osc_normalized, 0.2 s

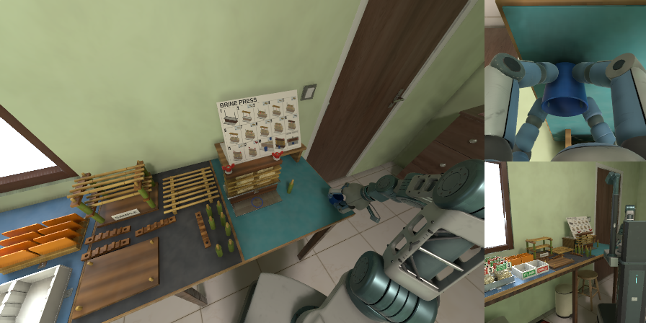R 583 -40 35, 30 30 -91, -5 95 30, 43, tips 0 -24 157, 24 0 157, 0 38 157, -40 0 157. Base. Head 25 45. Camera 14 198 706, 64 30 -71, 42 -91 0

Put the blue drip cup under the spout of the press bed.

[-0.004, 0.008, 0.025, 0.000, 0.000, 0.000, 0.65, 0.000, 0.000, 0.000, 0.000, 0.000, 0.000, 0.000, 0.000, 0.000, 0.000, 0.000, 0.000, 0.000, 0.000, 0.000, 0.000, 0.000]
